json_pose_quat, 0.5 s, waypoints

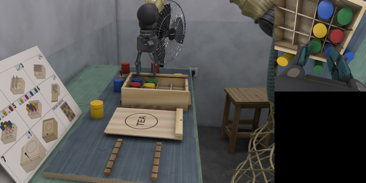R 647 -231 126, 1 0 -100, 95 -31 1, 57. Base. Camera 858 827 469, -14 -91 -38, -99 16 -1
{"arm": {"position": [0.647, -0.231, 0.126], "rotation": [0.004, 0.809, 0.587, 0.003], "gripper": 0.057}, "base": [0.000, 0.000, 0.000]}

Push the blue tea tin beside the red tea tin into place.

{"arm": {"position": [0.687, -0.245, 0.137], "rotation": [0.002, 0.809, 0.587, 0.003]}}
